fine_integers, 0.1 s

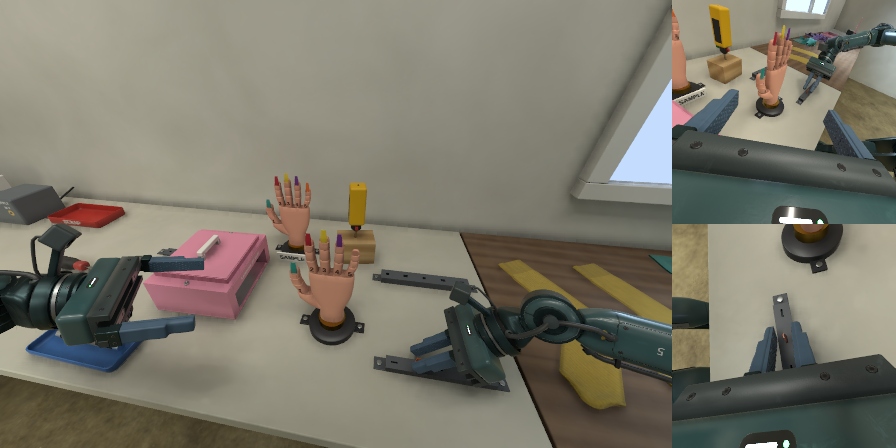R 368 -152 39, 12 69 -71, 98 -18 -1, 20. L 381 209 199, 31 -93 -22, -95 -31 0, 110. Base. Camera 119 -1 476, 85 -1 -53, -1 -100 0
36818,-15194,3858,-19400,-16122,-7945,2008,38075,20864,19927,16273,-11801,13008,11000,0,0,0

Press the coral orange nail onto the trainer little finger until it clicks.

36815,-15194,3853,-19403,-16120,-7946,8,38073,20862,19927,16273,-11802,13008,11000,1,-1,0
